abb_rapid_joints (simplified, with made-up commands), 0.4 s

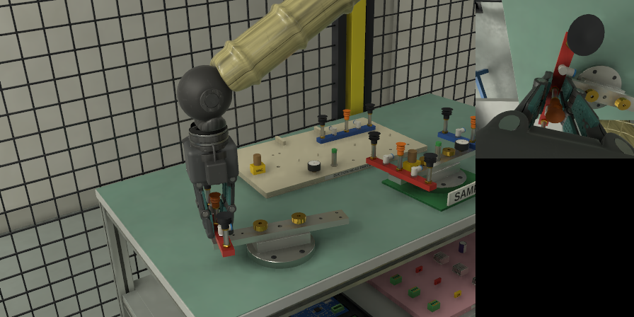R joints 112 -17 40 61 -36 -60 95, 816 277 82, 0 0 -100, -68 -74 0, 19. Torso joints 642. Base. Camera 298 936 570, 53 -75 -41, -83 -55 -7
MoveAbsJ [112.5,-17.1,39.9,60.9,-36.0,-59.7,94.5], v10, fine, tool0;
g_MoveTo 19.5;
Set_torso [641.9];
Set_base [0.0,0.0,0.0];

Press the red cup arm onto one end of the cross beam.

MoveAbsJ [112.2,-17.2,39.6,61.0,-36.0,-59.3,94.6], v20, fine, tool0;
g_MoveTo 0.0;
